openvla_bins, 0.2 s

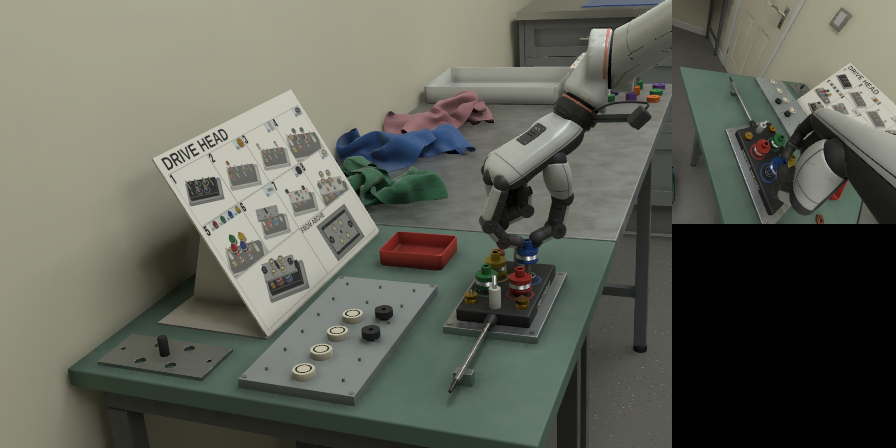R 275 35 1314, 6 93 35, -98 12 -15, 0, tips 24 51 155, 26 81 156, 9 64 88, -14 61 79, -31 59 72. Base. Camera 599, -9 -93 -35

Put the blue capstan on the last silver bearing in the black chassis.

129 132 129 128 128 127 0 128 128 128 128 128 128 128 128 128 128 128 128 128 128 128 128 128 128
